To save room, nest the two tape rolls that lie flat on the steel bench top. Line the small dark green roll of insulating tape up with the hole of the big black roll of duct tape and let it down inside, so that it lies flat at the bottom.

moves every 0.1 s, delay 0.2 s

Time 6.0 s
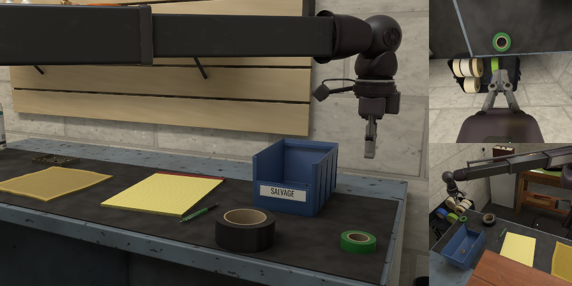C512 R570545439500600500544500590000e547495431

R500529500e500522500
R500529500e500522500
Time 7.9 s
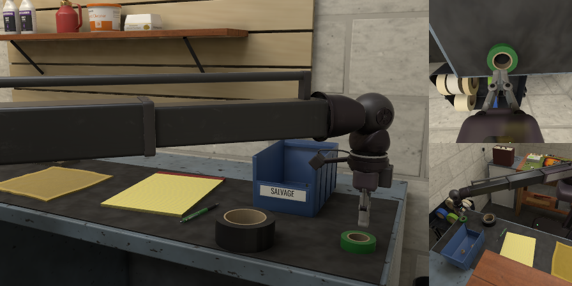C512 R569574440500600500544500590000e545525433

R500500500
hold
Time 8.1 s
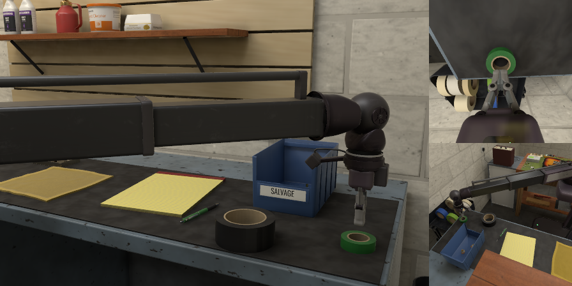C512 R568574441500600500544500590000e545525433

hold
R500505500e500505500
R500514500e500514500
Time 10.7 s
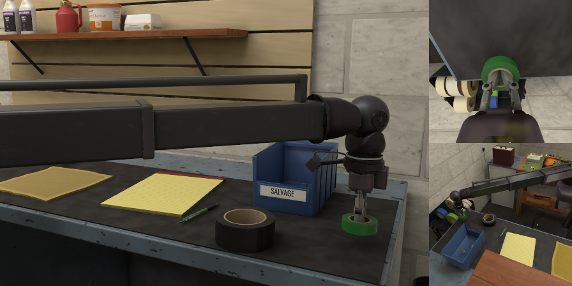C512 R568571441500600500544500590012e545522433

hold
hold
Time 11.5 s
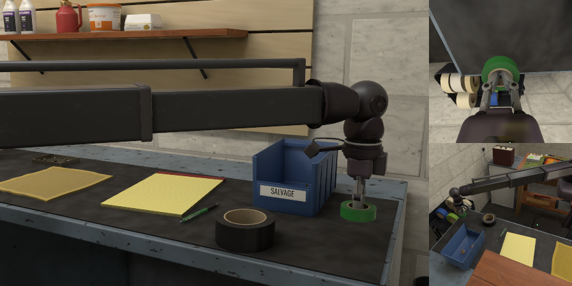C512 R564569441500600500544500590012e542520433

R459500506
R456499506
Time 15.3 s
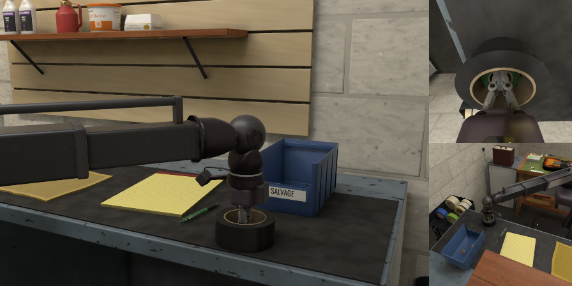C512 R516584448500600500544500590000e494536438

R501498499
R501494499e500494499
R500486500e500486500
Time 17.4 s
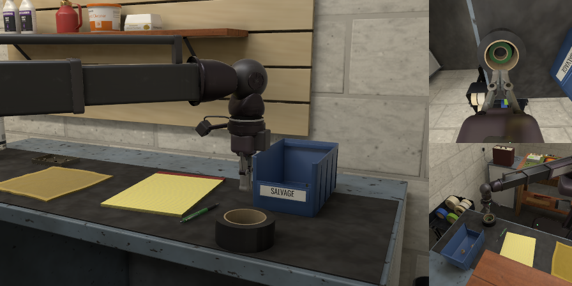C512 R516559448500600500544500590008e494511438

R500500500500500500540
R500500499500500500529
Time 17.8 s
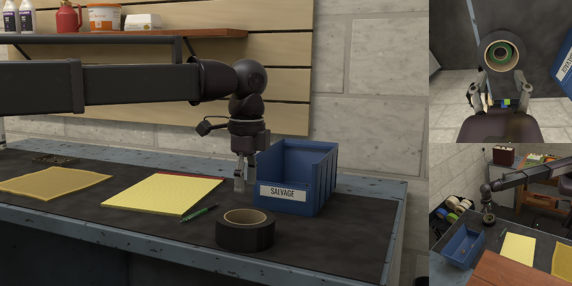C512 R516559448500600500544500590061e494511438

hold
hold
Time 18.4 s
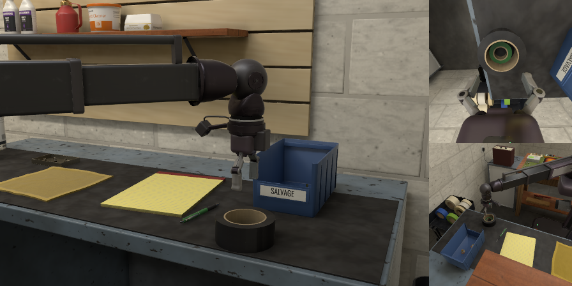C512 R516559448500600500544500590070e494511438

hold
hold
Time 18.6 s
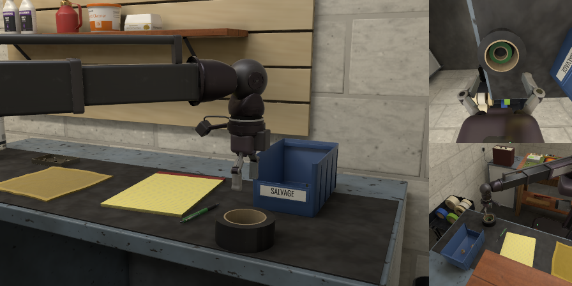C512 R516559448500600500544500590070e494511438

hold
hold
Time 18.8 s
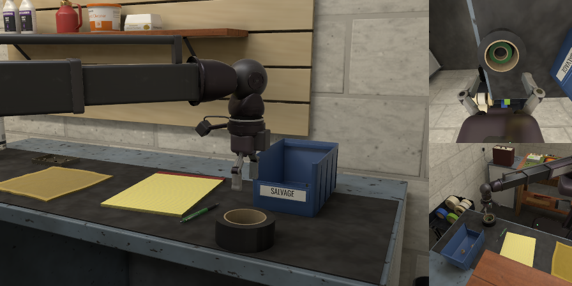C512 R516559448500600500544500590070e494511438

done
